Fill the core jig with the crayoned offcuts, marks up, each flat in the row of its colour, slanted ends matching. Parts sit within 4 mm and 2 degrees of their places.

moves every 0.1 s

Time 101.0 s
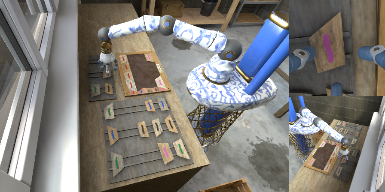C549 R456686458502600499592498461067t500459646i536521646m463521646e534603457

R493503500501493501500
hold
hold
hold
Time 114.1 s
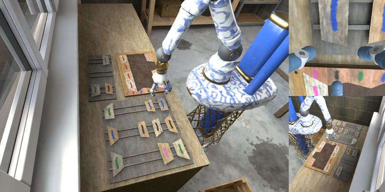C549 R536683417508600498404508527065t500459647i535521646m466520646e564546427

R503500440500500501500
R503499439500500502500
R504500439
R504500439499499502500
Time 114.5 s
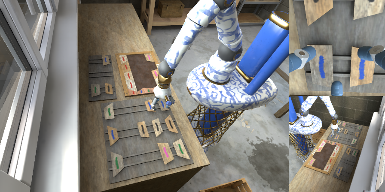C549 R537683391506600498404506527065t500459647i535521646m466520646e566548411

R504500440
R504499440500500502500
R504499439
R504500439500500502500
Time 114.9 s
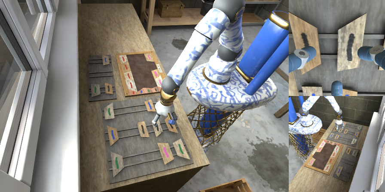C549 R537683366504600499404504527065t500459647i535521646m466520646e570552396

R504503440
R504505441499499502500
R503507446
R502508454
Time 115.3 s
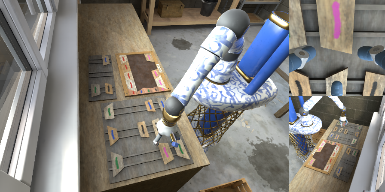C549 R537685343502600500403502526065t500459647i535521646m466520646e573560383

R502507468500500501500
R501505479
R500502490
R500501497
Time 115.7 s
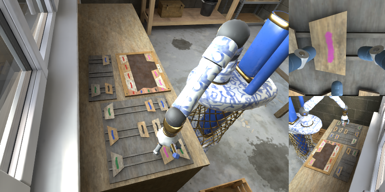C549 R537687335501600500403501526065t500459647i535521646m466520646e574565377

R500500500
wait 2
R503502502
R506505503
R507506503
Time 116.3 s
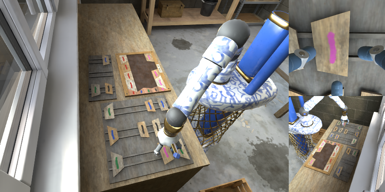C549 R538688335501600500403501526065t500459647i535521646m466520646e574565377

R506505502
R504506502
R502507501
R500507500
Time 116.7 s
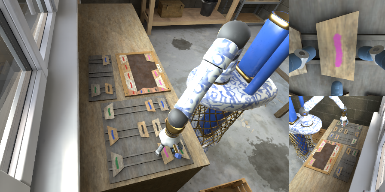C549 R540691336501600500403501526065t500459647i535521646m466520646e574566376

R500505500
hold
R500500500
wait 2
Rt500504500i497498500
hold
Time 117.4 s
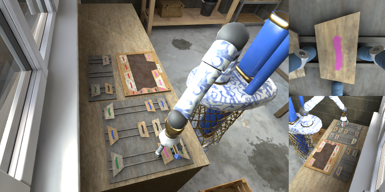C549 R540692336501600500403501526064t500459647i535520646m466520646e574567376

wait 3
Rt500501500i498498501
Rt500502500
Ri497497501
Rt500502500
Ri497496499
hold
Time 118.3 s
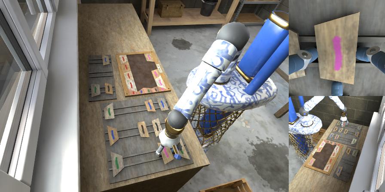C549 R540692336501600500403501526060t500462647i532519648m466520646e574567376

hold
R500497500
R500493500
R500488500
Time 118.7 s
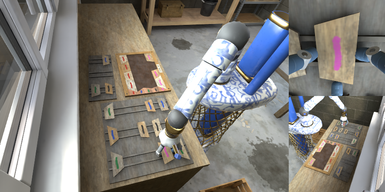C549 R540691336501600500403501526060t500462647i532518647m466520646e574566376

R500486501
R500490500
R500495500
hold
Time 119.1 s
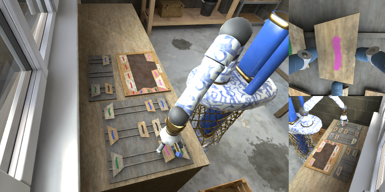C549 R540687336501600500403501526060t500462647i532518647m466520646e575564377

hold
R499496507
R498492515
R497490527501500500500
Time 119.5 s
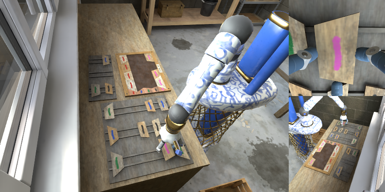C549 R540686339501600500404501526060t500462647i532518647m466520646e575562379

R496491538502500500500
R495495548502500501500
R494498556502500500500
R494499559503500500500
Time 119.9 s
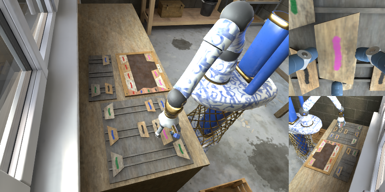C549 R539683358500600502403500526060t500462647i532518647m466520646e575554388

R494500559503500500500
R494500559503500500500
R493500559503500500500
R493500559503500500500
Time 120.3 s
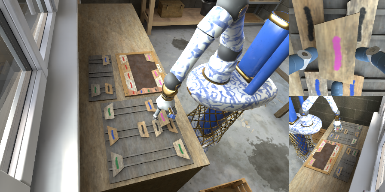C549 R537683382500600505403499526060t500462647i532518647m466520646e572549398

R494500559503500500500
R494500559504500500500
R493500559
R493500559503500500500
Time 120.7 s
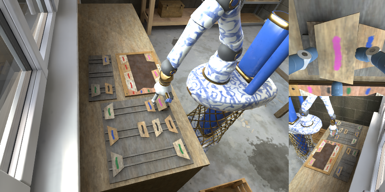C549 R536683407500600509403498526060t500462647i532518647m466520646e569547409

R494500560503501501500
R494500559503500501500
R494499558503500500500
R493500559503500500500
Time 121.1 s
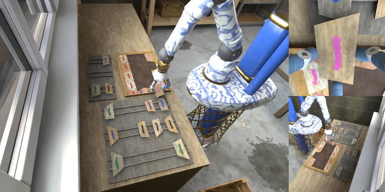C549 R534683431500599512403497526060t500462647i532518647m466520646e566546421

R493500559504501500500
R494500559
R494499559503500501500
R494500560503500501500
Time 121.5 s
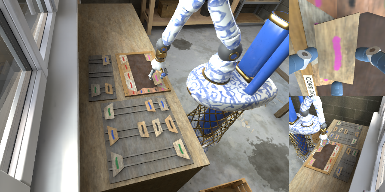C549 R533683456500599515404496527060t500462647i532518647m466520646e563547434

R494500559503500501500
R494500559503500500500
R494500558503500500500e497507533
R494503552503500500500e496509531
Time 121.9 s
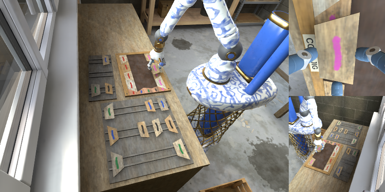C549 R531684481500598518404495526060t500462647i532518647m466520646e562549448

R495506544503500501500
R497507532
R498505521
R499503510501500500500
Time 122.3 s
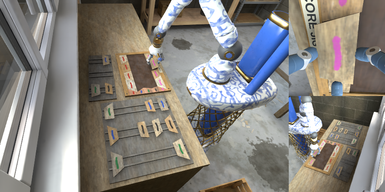C549 R531686495499598520404494526060t500462647i532518647m466520646e561553457

hold
R500500500
hold
hold
hold
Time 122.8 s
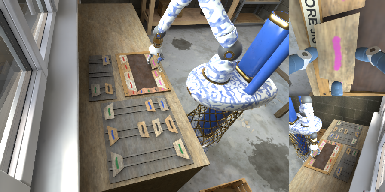C549 R531686496499598521404494526060t500462647i532518647m466520646e560553457

R495502498
R491505497
R491507497499501500500
R495506498
